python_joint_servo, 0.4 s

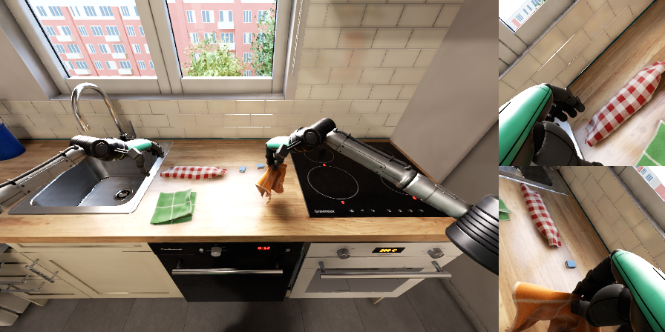R joints 61 37 -62 87 62 -53 5, 586 -79 329, 11 7 -99, 77 62 13, 0, tips 14 39 125, 20 54 126, 3 53 127, -13 48 122, -27 49 109. L joints 50 58 -52 79 69 -38 1, 622 346 308, 23 -6 -97, -94 24 -24, 73, tips 15 -3 125, 21 -90 125, 4 -91 126, -13 -91 122, -28 -93 108. Torso joints 423. Base. Head 0 39. Camera 88 0 734, 77 0 -63, 0 -100 0
right.servo_j([1.069, 0.640, -1.090, 1.519, 1.079, -0.924, 0.096])
right.gripper.move(0.000)
right.move_thumb(0.014, 0.039, 0.125)
right.move_index(0.020, 0.054, 0.126)
right.move_middle(0.003, 0.053, 0.127)
right.move_ring(-0.013, 0.048, 0.122)
right.move_little(-0.027, 0.049, 0.109)
left.servo_j([0.879, 1.004, -0.905, 1.382, 1.207, -0.671, 0.011])
left.gripper.move(0.073)
left.move_thumb(0.015, -0.003, 0.125)
left.move_index(0.021, -0.090, 0.125)
left.move_middle(0.004, -0.091, 0.126)
left.move_ring(-0.013, -0.091, 0.122)
left.move_little(-0.028, -0.093, 0.108)
torso.move(0.423)
base.move(0.000, 0.000, 0.000)
head.move(0.001, 0.680)

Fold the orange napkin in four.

right.servo_j([1.069, 0.575, -1.088, 1.487, 0.830, -0.927, 0.404])
right.move_thumb(0.018, 0.066, 0.114)
right.move_index(0.020, 0.039, 0.120)
right.move_middle(0.004, 0.044, 0.122)
right.move_ring(-0.013, 0.047, 0.122)
left.gripper.move(0.072)
left.move_middle(0.004, -0.090, 0.126)
head.move(0.003, 0.681)
